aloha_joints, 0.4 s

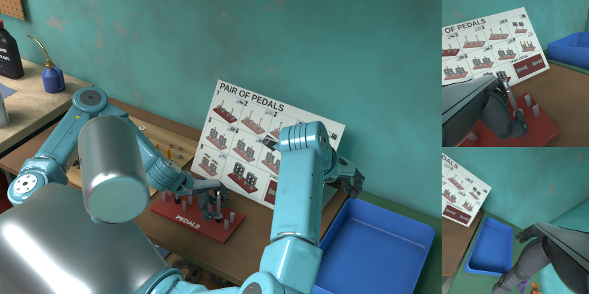R joints 26 134 26 106 120 -80 44, 422 -340 361, 0 0 -100, 97 -26 0, 96, tips 15 -12 123, 21 106 124, 4 106 125. L joints 118 30 -110 128 43 -64 127, 497 7 50, 8 -43 -90, -100 -7 -5, 14, tips 18 -26 107, 18 -65 109, 6 -44 68. Torso joints 188. Base. Camera -293 -671 1067, 61 52 -60, 66 -75 1
[2.067, 0.515, -1.912, 2.229, 0.754, -1.125, 2.217, 0.15, 0.018, -0.026, 0.107, 0.018, -0.065, 0.109, 0.006, -0.044, 0.068, 0.453, 2.343, 0.450, 1.855, 2.091, -1.391, 0.775, 1.00, 0.015, -0.012, 0.123, 0.021, 0.106, 0.124, 0.004, 0.106, 0.125, 0.188, 0.000, 0.000, 0.000]

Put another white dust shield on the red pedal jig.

[2.277, 0.608, -1.816, 2.217, 1.078, -1.094, 2.030, 0.21, 0.017, -0.022, 0.107, 0.017, -0.072, 0.108, 0.006, -0.043, 0.074, 0.453, 2.346, 0.452, 1.852, 2.093, -1.393, 0.773, 1.00, 0.015, -0.012, 0.123, 0.021, 0.106, 0.124, 0.004, 0.106, 0.125, 0.187, 0.000, 0.000, 0.000]
